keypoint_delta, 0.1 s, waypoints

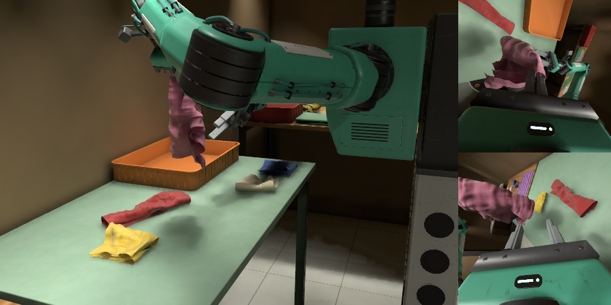R -40 264 1256, -59 40 -70, -28 71 64, 50. L -115 97 1084, 16 72 67, 28 -69 67, 2. Base. Camera 489, 0 26 97, 100 1 0

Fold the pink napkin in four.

R500501500 L499501499499498504505504495 B500500500
